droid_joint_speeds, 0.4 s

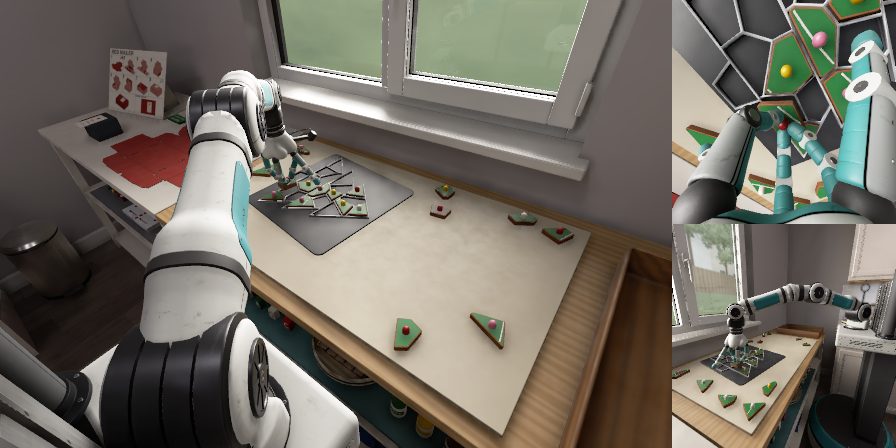R joints -44 67 41 -4 69 -130, 609 512 68, 7 -1 -100, -99 9 -7, 10, tips 0 -14 147, 101 -33 139, 7 10 146, -8 10 146, -102 -33 139. Torso joints 624. Base. Camera 44 -211 613, 56 53 -63, 64 -76 -7

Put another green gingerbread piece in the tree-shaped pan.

[0.00, 0.01, 0.00, 0.00, 0.00, -0.01, 1.00, 0.000, 0.000, 0.000, 0.000, 0.000, 0.000, 0.000, 0.000, 0.000, 0.000, 0.000, 0.000, 0.000, 0.000, 0.000, 0.000, 0.000, 0.000, 0.000]
